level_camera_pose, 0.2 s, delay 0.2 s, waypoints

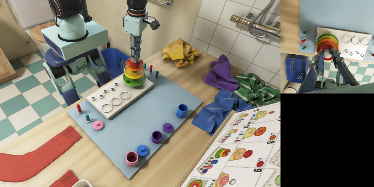R -1 447 636, 0 100 1, -35 1 -94, 26. Base. Camera 634, 3 74 68, 100 -4 0
R500612409500600501465501406026 B500500500

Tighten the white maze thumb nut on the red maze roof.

R500612409500600500455500411001
